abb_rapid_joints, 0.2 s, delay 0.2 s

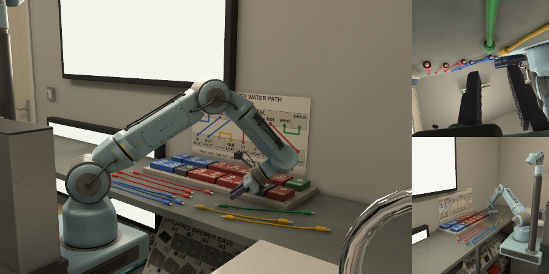R joints 38 51 4 85 -21 112 -19, 462 -216 47, -41 67 -62, -86 -52 0, 27. Torso joints 539. Base. Camera -575 -856 474, 79 58 -19, 59 -81 2
MoveAbsJ [38.1,51.3,3.9,85.3,-20.9,112.5,-18.8], vmax, fine, tool0;
g_MoveTo 27.4;
Set_torso [539.2];
Set_base [0.0,0.0,0.0];

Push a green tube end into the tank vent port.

MoveAbsJ [37.9,51.6,4.8,91.7,-16.6,103.4,-16.2], vmax, fine, tool0;
Set_base [0.0,0.1,0.0];
